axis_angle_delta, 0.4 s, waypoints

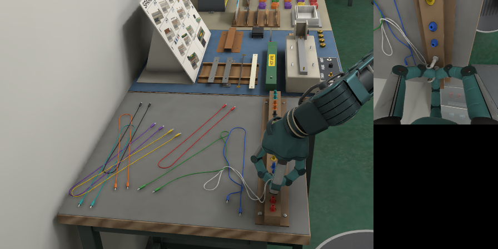R 382 232 40, 18 8 -98, -81 58 -10, 0, tips 0 -9 135, 6 3 135, -8 5 135. Base. Camera 411 978 677, 16 -83 -54, -99 -16 -6

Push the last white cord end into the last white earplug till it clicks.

position: 0.0 -0.1 -0.8; rotation: -0.48 0.88 -0.03 0.3; gripper: 0.2; thumb: 0.0 1.4 -1.0; index: -1.7 -0.8 -1.6; middle: 1.9 -1.2 -1.8
